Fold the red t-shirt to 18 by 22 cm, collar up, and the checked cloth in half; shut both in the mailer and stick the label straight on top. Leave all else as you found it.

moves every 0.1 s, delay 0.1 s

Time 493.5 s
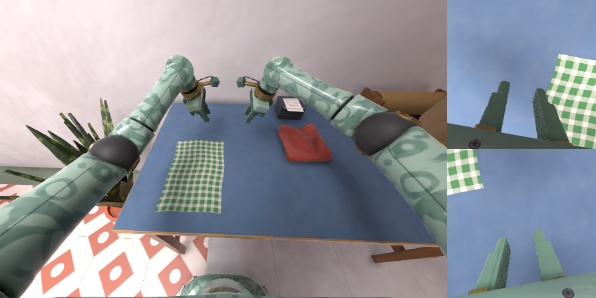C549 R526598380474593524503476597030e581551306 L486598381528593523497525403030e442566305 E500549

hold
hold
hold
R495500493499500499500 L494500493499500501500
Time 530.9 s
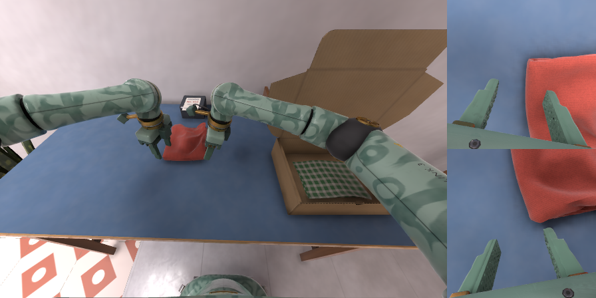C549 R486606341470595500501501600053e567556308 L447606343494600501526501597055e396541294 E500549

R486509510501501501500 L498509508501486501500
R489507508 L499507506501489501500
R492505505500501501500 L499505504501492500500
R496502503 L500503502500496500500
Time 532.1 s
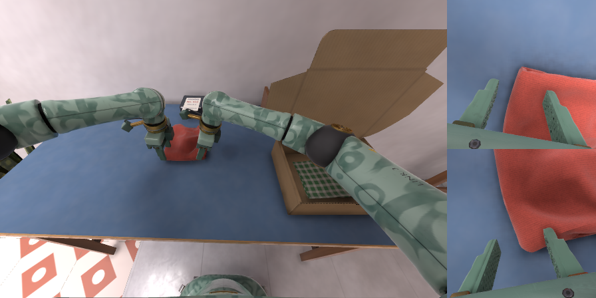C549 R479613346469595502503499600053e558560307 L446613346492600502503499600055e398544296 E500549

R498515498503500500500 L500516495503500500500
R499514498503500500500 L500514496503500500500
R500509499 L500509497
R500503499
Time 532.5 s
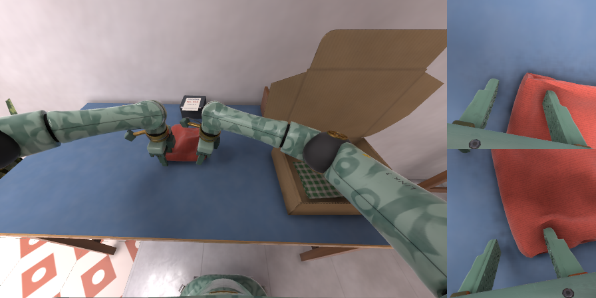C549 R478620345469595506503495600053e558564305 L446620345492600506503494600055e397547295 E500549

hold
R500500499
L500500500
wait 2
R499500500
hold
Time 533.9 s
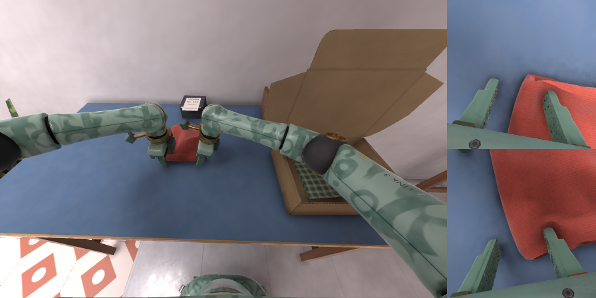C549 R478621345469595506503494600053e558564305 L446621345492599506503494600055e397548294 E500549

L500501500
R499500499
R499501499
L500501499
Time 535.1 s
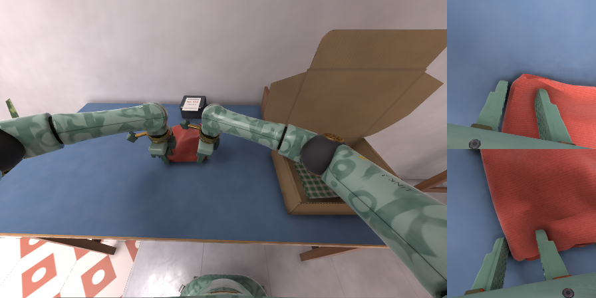C549 R478622347469595507503494600035e557565305 L446622346492599506503494600034e398549295 E500549

R500500503 L500500503
R500501503500500500493 L500500503500500500493
R500501504 L500501504
R500501504500500500492 L500502504500500500493
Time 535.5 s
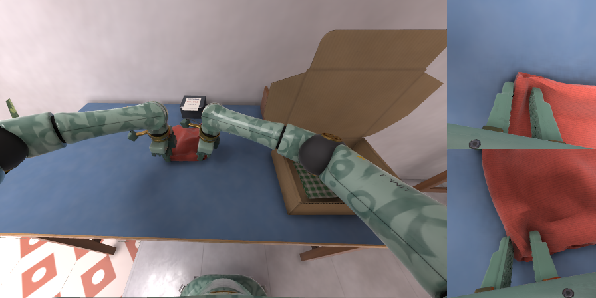C549 R478622348469595507503494600022e556564305 L446622348492599506503494600021e398549296 E500549

R500501504 L500501504
R500502504500500500493 L500501504500499500492
R501502505 L500501504
R501502505500500500495 L500501505500500500495
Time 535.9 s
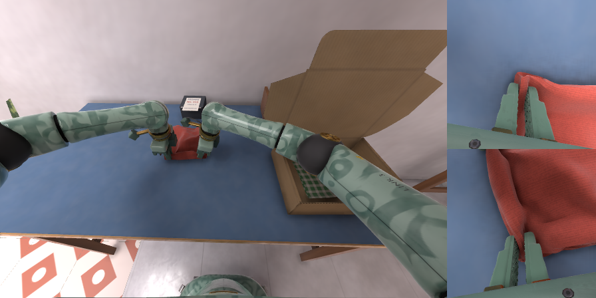C549 R477622350468595506503494600010e555564305 L446622349492599506502494600010e399549296 E500549

R500502505500500500495 L499501505500500500495
L499501504
hold
R501502502
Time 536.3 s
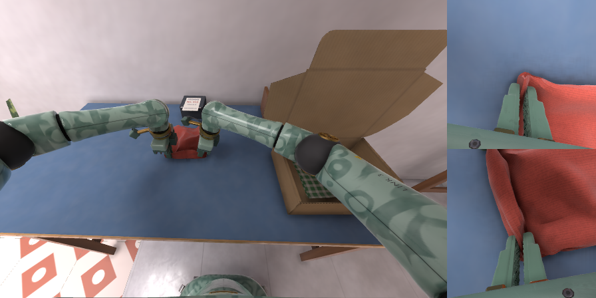C549 R477622351468595506503494600007e554564305 L446622350492600506502494600007e400549297 E500549

hold
hold
R501502501
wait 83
R501496501 L499496502
R501490501 L499490503
R501483502500501499500 L499482504500501500500
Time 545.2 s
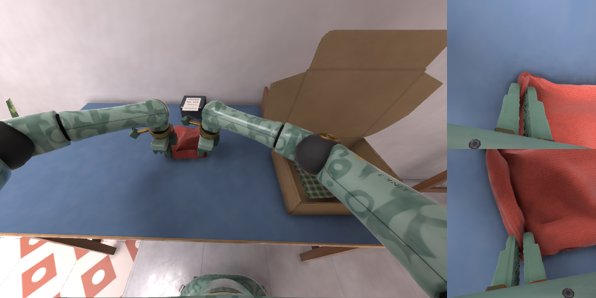C549 R478621351468595506503494600007e554564305 L446621350492600506502494600007e400549297 E500549

R501477501 L500476503
R500472500 L500472503499500500500
R501470500499500500500 L499470502
R501470500 L500469502499500500500
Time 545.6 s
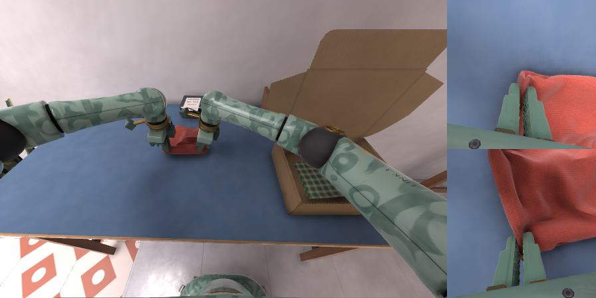C549 R478612351469595506504494600007e555559307 L446612352492600505503495600007e400544297 E500549

R500469500 L500469500
R500468499499499500500 L500469499499500500500
R500468499498499500500 L499468499498500500500
R500468499498500500500 L499468500
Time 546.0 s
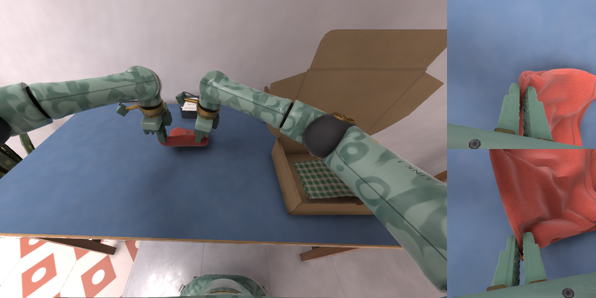C549 R478600352469595505503496600007e555552308 L446600352493600504503496600007e400537297 E500549

R500468499498500500500 L500468500498500501500
R500468499 L500469499
R500469499499500500500 L500469499498500500500
R501469499499500500500 L500470499
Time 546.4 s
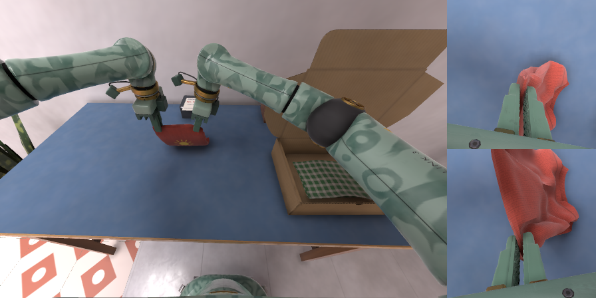C549 R478587352469595503503498600007e554545309 L446586352492600502503498600007e401529297 E500549

R501470498 L501470499499501500500
R500471496499501500500 L501471499
R500472494499503500500 L501472498500503501500
R500472489500506499500 L501472496500507501500
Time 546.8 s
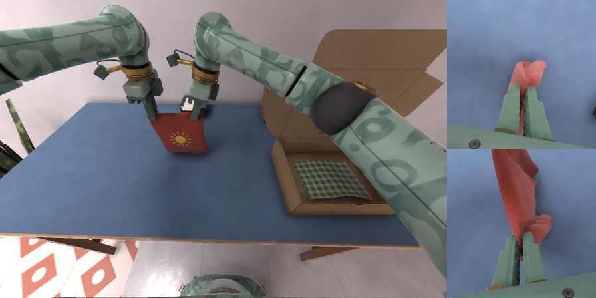C549 R478574351469595502504499600007e553537309 L446574352493600501504500600007e402522296 E500549

R500472483500509499500 L501472494500510500500e501480495
R500472478500512500500e506488500 L502472492500512500500e500478493
R500473476500514500500e513476498 L503473491500514500500e499482494
R500478476499515500500 L503477491500515500500
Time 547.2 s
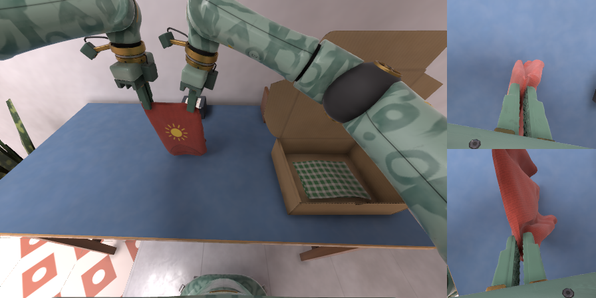C549 R478563346470595506516499599007e556531309 L446563351492600502516499599007e403515295 E500549

R500480477499515500500 L502481493500515500500
R499483479499513500500 L502483494500513500500
R499487482500511500500 L501487495500512500500
R499493489500507500500 L501493496
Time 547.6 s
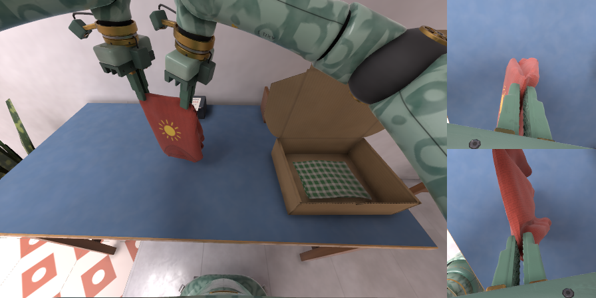C549 R478554336471595512536499593006e560520307 L448554348493600504536499593007e402511293 E500549

L500498499
hold
hold
hold
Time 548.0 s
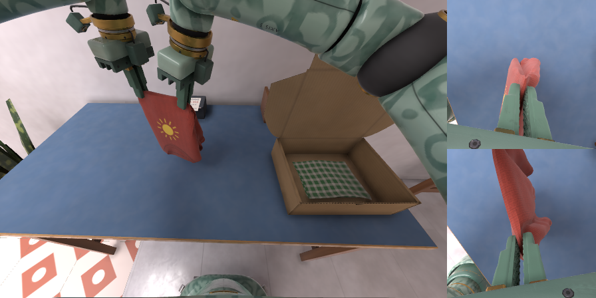C549 R477553334472595514542499591006e560518307 L448553347493600504542499591007e402511292 E500549

L500499499500501500500
hold
hold
R499496493500505500500 L500496498500505501500
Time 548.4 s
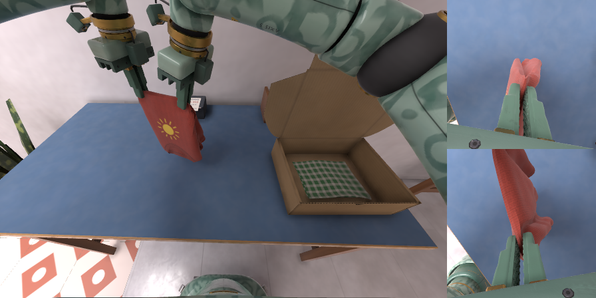C549 R477553334472595514542499591006e560518307 L448553347493600504542499591007e402511292 E500549

R497492487500510500500 L501492496500509501500
R495490484500512500500 L501490495500511500500
R494491484500512500500 L501490495500512500500
R493492484499512500500 L501492497500512500500
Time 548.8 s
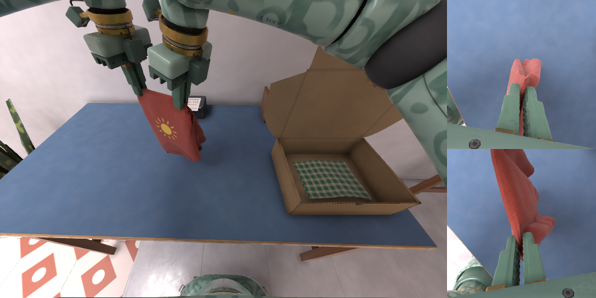C549 R476550330474595517552499586006e560514305 L448550346493600504551500586007e402510292 E500549

R493492485499512500500 L501492497500512500500
R492492485500512500500 L501493496500512500500
R491493486500512500500 L501493496500512500500
R491494486500511500500 L500494497500512500500
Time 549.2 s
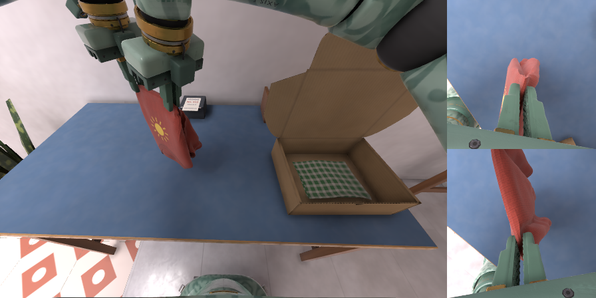C549 R473547324477595521566500575006e557507302 L448547345494600505566500576007e401510291 E500549

R492495487500511500500 L501494497500512500500
R491495488500512500500 L501495497500512500500
R491496489500512500500 L501495497500511500500
R491496489500512500500 L501497497500511500500
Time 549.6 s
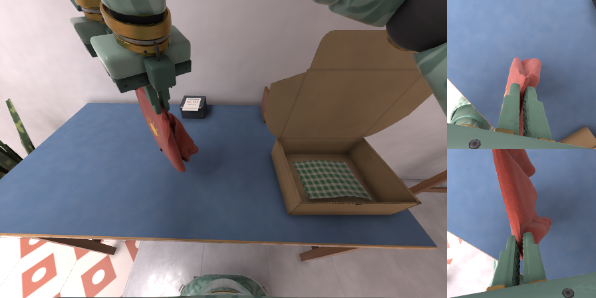C549 R469545319481595525578499563006e552501299 L449545344496600506578500563006e401510291 E500549

R492497490500511500500 L502498497500512500500
R492497491499511500500 L502498496500512500500
R492498491499512500500 L502497496500512500500
R492498492500512500500 L502497497501512500500e499505502
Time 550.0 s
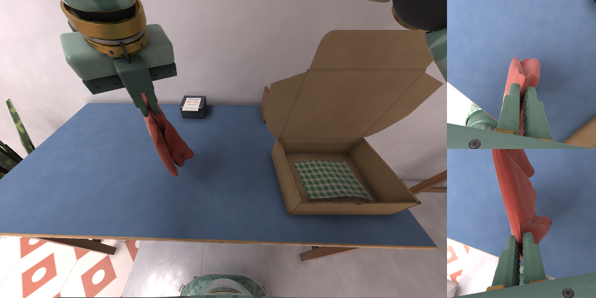C549 R466544315485595527587499549006e546496295 L449544343497600507587500549006e400511291 E500549

R491498492500512500500 L502498497501512500500
R491498492500512500500 L503498497500511501500
R491499492500512500500 L503499497500511501500
R492499493500511500500 L504498497500512500500
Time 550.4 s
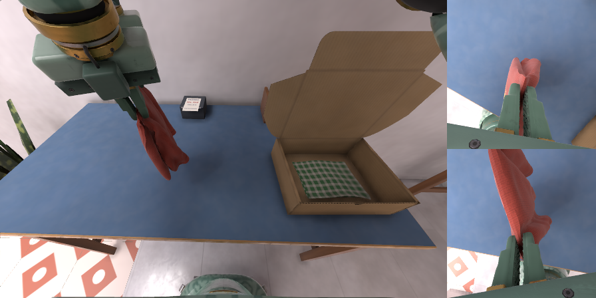C549 R462544312490595529594499533006e540492290 L450544342498600507594500534006e400513292 E500549

R492499494500511500500 L504498497500512500500
R491498494500512500500 L504499497500512500500
R491498494501512500500 L504499497500512500500
R491499495501511500500e485502492 L503499498500511500500
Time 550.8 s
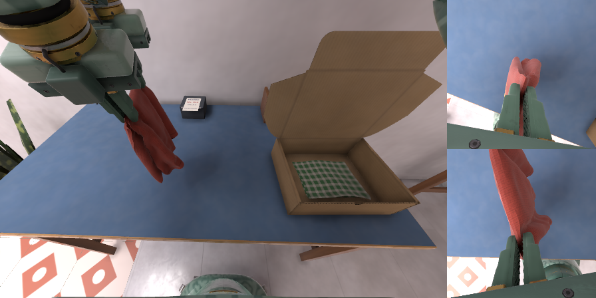C549 R458543310495595530599499517006e533490285 L452543341499600508599500517006e400514292 E500549

R492500496500509501500e487505496 L504499498500509500500
R494500498500507501500e490505498 L504499498500507500500
R496499498500506500500e492505499 L503499498500506500500e500497499
R498499498e495503500
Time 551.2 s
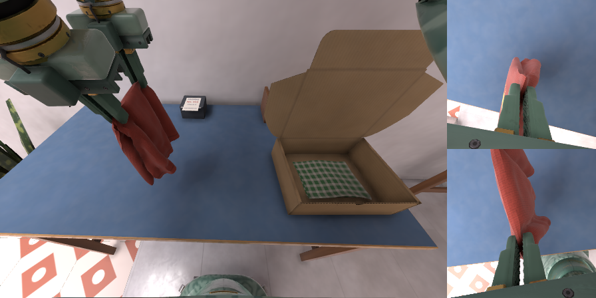C549 R455543308499595531600500503006e528491282 L453543340500600508600500504006e400514293 E500549

hold
hold
hold
R500499499
